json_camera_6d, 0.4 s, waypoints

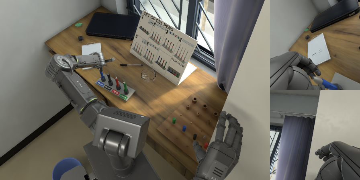R 164 90 563, 13 -50 85, 51 -70 -49, 81, tips 13 -10 103, 18 89 104, 3 90 105, -11 90 102, -24 88 86. L -207 -126 1524, 9 57 82, 46 70 -54, 18, tips 13 -24 104, 20 -54 105, 5 -54 105, -9 -34 55, -18 -33 50. Base. Camera 2165, -8 -57 -82
{"right": {"position": [0.164, 0.090, 0.563], "rotation": [-0.850, -0.501, -0.165, 0.511, -0.703, -0.495], "gripper": 0.081, "thumb": [0.013, -0.010, 0.103], "index": [0.018, 0.089, 0.104], "middle": [0.003, 0.090, 0.105], "ring": [-0.011, 0.090, 0.102], "little": [-0.024, 0.088, 0.086]}, "left": {"position": [-0.207, -0.126, 1.524], "rotation": [0.886, -0.421, 0.196, 0.455, 0.705, -0.544], "gripper": 0.018, "thumb": [0.013, -0.024, 0.104], "index": [0.020, -0.054, 0.105], "middle": [0.005, -0.054, 0.105], "ring": [-0.009, -0.034, 0.055], "little": [-0.018, -0.033, 0.050]}, "base": [0.000, 0.000, 0.000]}

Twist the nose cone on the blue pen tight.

{"right": {"position": [0.166, 0.089, 0.564], "rotation": [-0.849, -0.502, -0.167, 0.512, -0.703, -0.494], "gripper": 0.081, "thumb": [0.013, -0.010, 0.103], "index": [0.018, 0.089, 0.104], "middle": [0.003, 0.090, 0.105], "ring": [-0.011, 0.090, 0.102], "little": [-0.024, 0.088, 0.086]}, "left": {"position": [-0.205, -0.127, 1.524], "rotation": [0.527, -0.722, 0.449, 0.846, 0.394, -0.360], "gripper": 0.003, "thumb": [0.013, -0.031, 0.104], "index": [0.020, -0.046, 0.105], "middle": [0.005, -0.046, 0.105], "ring": [-0.009, -0.034, 0.056], "little": [-0.018, -0.033, 0.049]}, "base": [0.000, 0.000, 0.000]}
